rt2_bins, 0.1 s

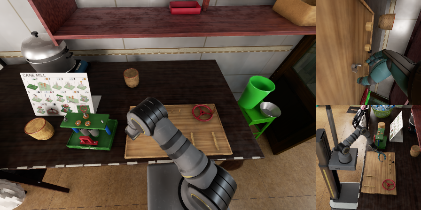R 463 149 792, 13 -70 -70, 98 18 0, 51, tips 13 8 105, 17 71 105, 4 72 105. Base. Camera 15 155 1543, 61 -4 -79, -7 -100 0

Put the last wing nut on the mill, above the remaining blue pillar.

0 128 127 129 138 130 138 159 128 128 128 128 124 128 128 125 128 128 128 128
